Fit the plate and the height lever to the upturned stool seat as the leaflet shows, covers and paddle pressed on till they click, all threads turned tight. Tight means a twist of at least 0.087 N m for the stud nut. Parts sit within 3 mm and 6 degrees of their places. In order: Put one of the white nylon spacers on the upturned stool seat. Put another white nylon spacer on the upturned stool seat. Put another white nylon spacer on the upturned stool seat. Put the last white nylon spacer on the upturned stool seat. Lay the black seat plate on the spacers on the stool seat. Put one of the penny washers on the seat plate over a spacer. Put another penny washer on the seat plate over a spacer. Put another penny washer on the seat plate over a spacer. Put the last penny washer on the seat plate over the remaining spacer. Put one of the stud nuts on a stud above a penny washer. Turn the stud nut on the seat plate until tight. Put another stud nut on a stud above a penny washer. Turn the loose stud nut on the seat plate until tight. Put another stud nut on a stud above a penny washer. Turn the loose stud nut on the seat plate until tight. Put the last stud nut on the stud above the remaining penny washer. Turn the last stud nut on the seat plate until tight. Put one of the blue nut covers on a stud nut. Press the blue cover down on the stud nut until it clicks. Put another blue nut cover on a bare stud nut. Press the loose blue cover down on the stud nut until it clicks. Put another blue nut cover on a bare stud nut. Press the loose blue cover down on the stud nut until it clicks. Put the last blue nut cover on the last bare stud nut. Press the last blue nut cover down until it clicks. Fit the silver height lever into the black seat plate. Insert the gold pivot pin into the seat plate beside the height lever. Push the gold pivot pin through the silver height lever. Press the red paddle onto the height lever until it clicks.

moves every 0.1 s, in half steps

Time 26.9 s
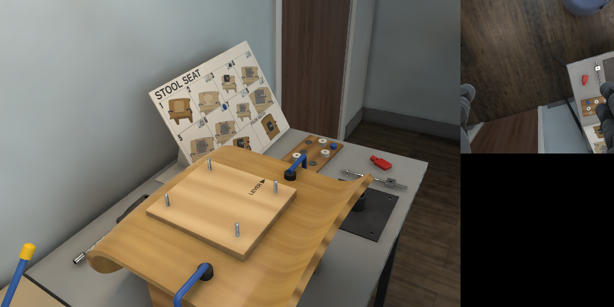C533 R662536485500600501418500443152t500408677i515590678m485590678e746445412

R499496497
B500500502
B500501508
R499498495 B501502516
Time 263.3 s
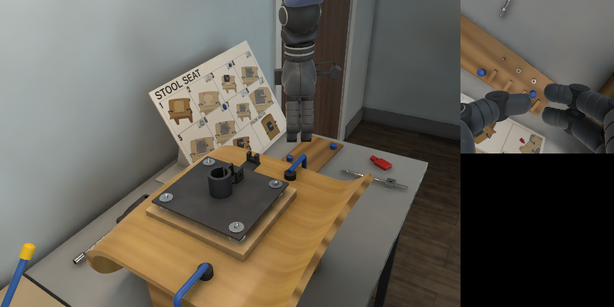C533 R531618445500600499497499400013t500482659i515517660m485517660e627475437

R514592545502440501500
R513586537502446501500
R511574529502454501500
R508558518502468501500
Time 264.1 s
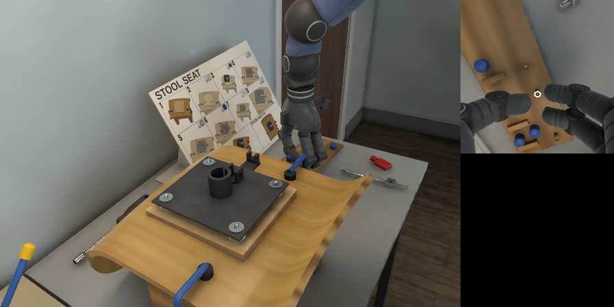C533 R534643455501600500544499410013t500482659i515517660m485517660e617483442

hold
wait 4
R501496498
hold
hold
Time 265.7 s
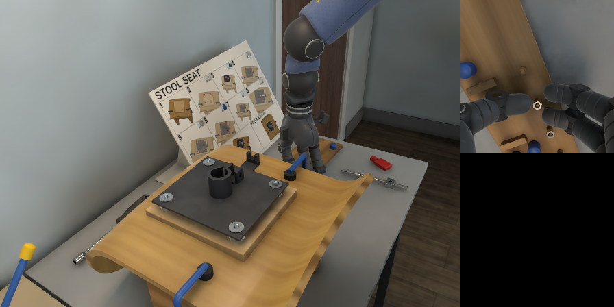C533 R534653455500600500543500410013t500482659i515517660m485517660e613489445

hold
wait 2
Rt500505500i500495500m500495500
hold
Rt500505500i500495500m500495500
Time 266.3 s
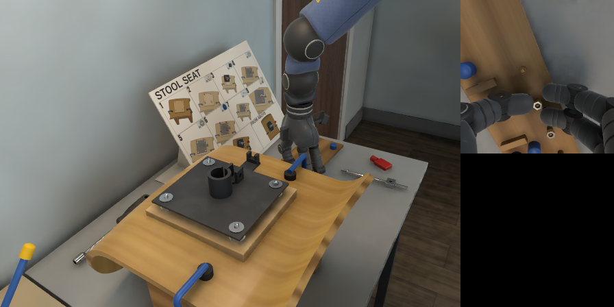C533 R534653455500600500543500410006t500485659i515513660m485514660e613489445

Rt500504500i500495500m500495500
Rt500504500i500495500m500495500
Rt500499499i500501500m500499499
Rt500501498i500500499m500498498
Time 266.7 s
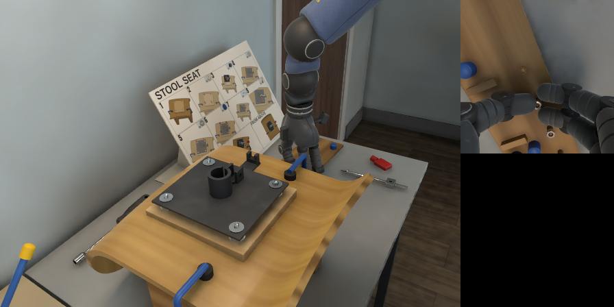C533 R534653455500600500543500410001t500487660i515509660m485512661e613489445

Rt500503497i500499499m500497497
R501490498
R502476497m500496498
R499458490499492502500
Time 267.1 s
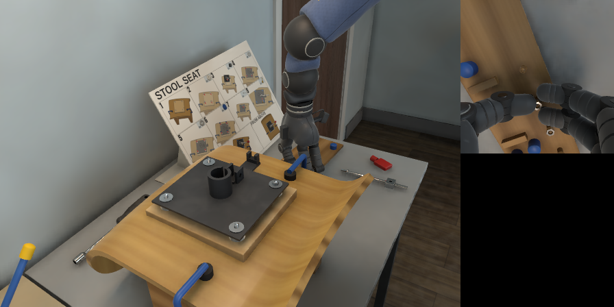C533 R534652455500600500543500410001t500487658i515508659m485512660e614488444

R495446481499474502500m500495498
R490436469500458500500
R486430460500446500500
R485428454500440500500
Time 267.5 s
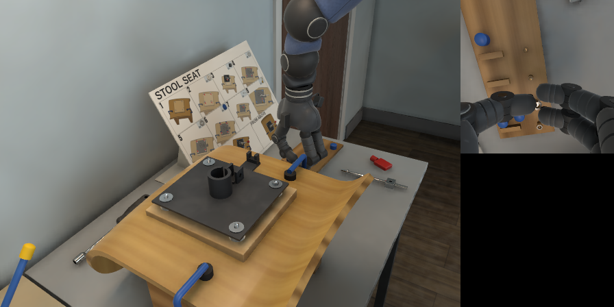C533 R532638449500600500567500425001t500487658i515508659m485512661e616479439

R483426453500438500500
R483426453498438499500
R485426454498438499500
R485428454498438499500
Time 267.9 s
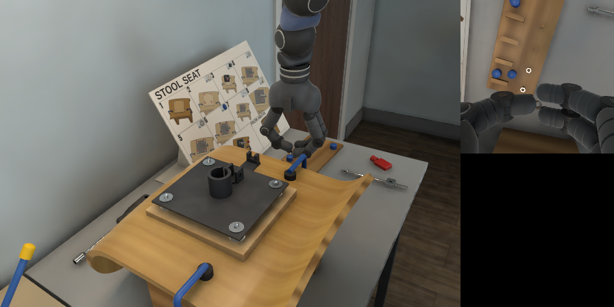C533 R528625441500600500591500458001t500487658i515508659m485512661e616467432

R485426454498438499500
R485426454498438499500
R483426453497438501500e513480482
R484430452497440501500e530518515
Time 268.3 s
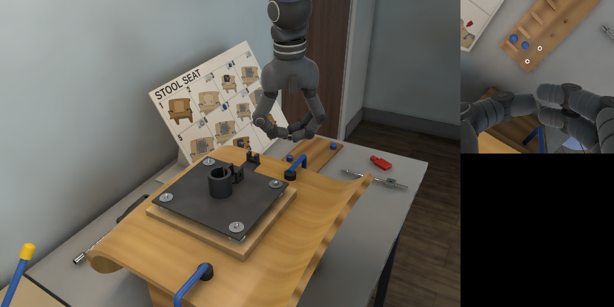C533 R524607430500600500600500510001t500487658i515508659m485512661e617458424

R485432450497440501500e528532528
R483434449500438500500e516532528
R481436445500438500500e501518514
R479440440498440499500e493522517
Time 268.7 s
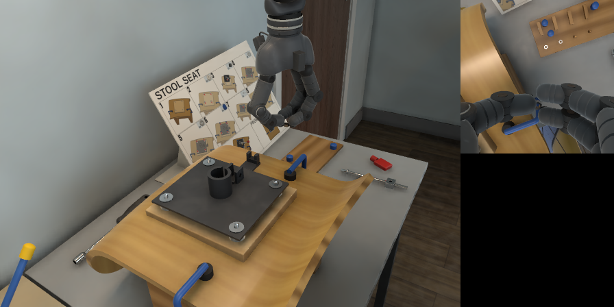C533 R520593419500600500585500553001t500487658i515508659m485512661e622462428

R478444434498440499500e481512510
R475452430498438499500e471492495
R474458429498438499500e464478482
R475468423498438499500t500503500i500499500m500494497e458504501
